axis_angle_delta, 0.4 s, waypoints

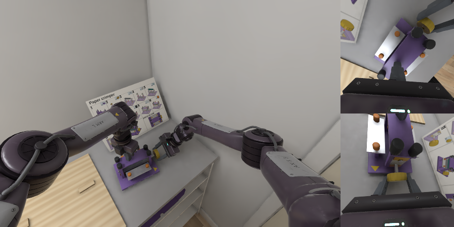R 633 -129 44, 21 60 -77, 91 17 38, 50. L 606 13 111, 0 0 -100, -72 -70 0, 0. Base. Camera 133 -28 735, 73 -25 -64, -32 -95 0

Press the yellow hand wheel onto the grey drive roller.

right position: 0.0 0.4 0.1; rotation: 0.35 0.92 -0.20 0.1; gripper: 4.2
left position: 0.0 -0.1 -1.1; rotation: -0.28 -0.14 -0.95 0.3; gripper: 0.0
base: 0.0 0.0 0.0
